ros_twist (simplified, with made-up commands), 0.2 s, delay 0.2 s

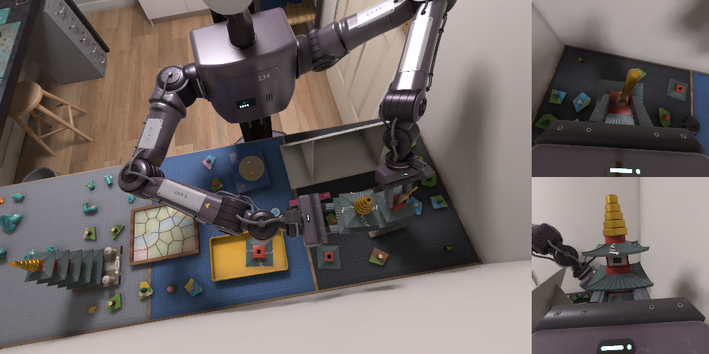R 592 128 320, 16 99 0, 99 -16 0, 35. L 559 312 165, 58 1 -81, 2 -100 0, 39. Base. Camera 687 -58 897, -39 3 -92, 26 96 -8

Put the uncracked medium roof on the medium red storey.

right_twist: {linear: {x: 0.000, y: 0.000, z: 0.000}, angular: {x: 0.00, y: 0.00, z: 0.00}}
right_gripper: {position: 0.000}
left_twist: {linear: {x: 0.003, y: -0.001, z: -0.017}, angular: {x: 0.00, y: 0.00, z: 0.00}}
left_gripper: {position: 0.052}
cmd_vel: {linear: {x: 0.000, y: 0.000}, angular: {z: 0.00}}
